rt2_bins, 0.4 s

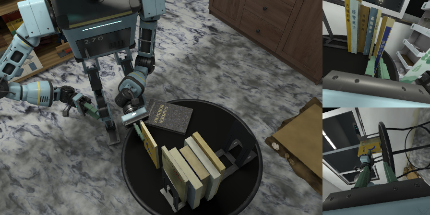R 365 -145 65, 84 54 -1, 0 -1 -100, 41. L 603 28 117, 97 12 -21, 13 -99 1, 10. Base. Camera 1188 -82 1100, -57 19 -80, 35 94 -3

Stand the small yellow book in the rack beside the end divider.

0 128 128 128 128 128 128 161 140 129 128 129 127 128 253 128 128 128
